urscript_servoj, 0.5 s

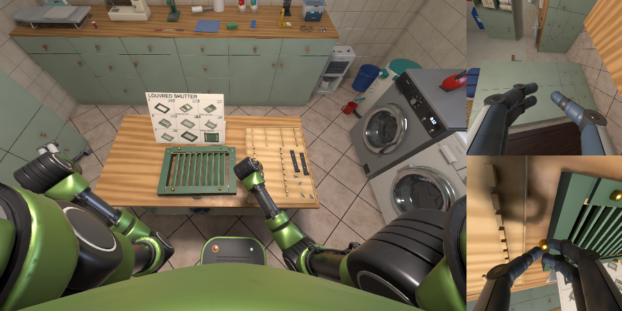R joints -30 -4 100 -33 -85 -66, 486 -45 94, 33 28 -90, -27 94 20, 3, tips 0 -12 145, 12 14 147, -12 3 144. L joints 50 0 141 0 -105 -4, 392 590 422, 64 72 -26, -21 -17 -96, 20, tips 0 19 146, 12 -18 147, -12 -18 147. Torso joints 762. Base. Camera 99 3 931, 49 1 -87, 2 -100 0
servoj([-0.5196, -0.0616, 1.7471, -0.5825, -1.4868, -1.1528]) # right
rq_move(249) # right
set_thumb([0.000, -0.012, 0.145]) # right
set_index([0.012, 0.014, 0.147]) # right
set_middle([-0.012, 0.003, 0.144]) # right
servoj([0.8812, -0.0032, 2.4540, -0.0046, -1.8399, -0.0646]) # left
rq_move(214) # left
set_thumb([0.000, 0.019, 0.146]) # left
set_index([0.012, -0.018, 0.147]) # left
set_middle([-0.012, -0.018, 0.147]) # left
set_torso([0.762])
set_base([0.000, 0.000, 0.0000])

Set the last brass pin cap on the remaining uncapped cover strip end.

servoj([-0.4555, 0.3709, 1.1967, -0.3376, -1.0350, -1.7809]) # right
rq_move(255) # right
set_thumb([0.000, -0.005, 0.142]) # right
set_index([0.012, 0.004, 0.143]) # right
set_middle([-0.012, 0.001, 0.144]) # right
servoj([0.8834, -0.0045, 2.4554, -0.0028, -1.8392, -0.0657]) # left
rq_move(215) # left
